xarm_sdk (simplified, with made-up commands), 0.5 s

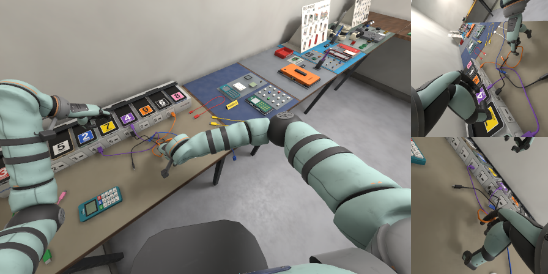R 447 88 780, 0 1 -100, 78 63 0, 44, tips 13 0 100, 12 78 101, 5 36 62. L 534 294 925, 15 10 -98, -56 83 0, 12, tips 14 -22 90, 14 -57 92, 5 -36 62. Base. Head -9 46. Camera 153 -11 1330, 57 -10 -82, -15 -99 2
right.set_servo_cartesian([447.1, 88.3, 779.6, 179.7, -0.2, 128.9])
right.set_gripper_position(467)
right.move_thumb(12.7, 0.4, 100.3)
right.move_index(12.4, 78.1, 101.1)
right.move_middle(5.4, 36.4, 62.2)
left.set_servo_cartesian([534.4, 294.0, 925.1, -179.9, 10.1, -146.1])
left.set_gripper_position(128)
left.move_thumb(14.0, -22.0, 90.2)
left.move_index(14.2, -56.9, 91.7)
left.move_middle(5.4, -36.5, 62.2)
base.move(0.0, 0.0, 0.0)
head.move(-8.5, 45.7)

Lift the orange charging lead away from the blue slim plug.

right.set_servo_cartesian([462.1, 96.6, 797.7, 179.7, -0.2, 128.9])
right.move_thumb(12.5, 1.0, 100.2)
right.move_index(12.2, 78.6, 101.8)
right.move_middle(5.2, 36.1, 62.0)
left.set_servo_cartesian([534.3, 294.1, 925.1, -180.0, 10.1, -146.1])
left.set_gripper_position(125)
left.move_thumb(13.9, -21.8, 90.3)
left.move_index(13.8, -57.0, 91.7)
left.move_middle(5.4, -36.7, 62.2)
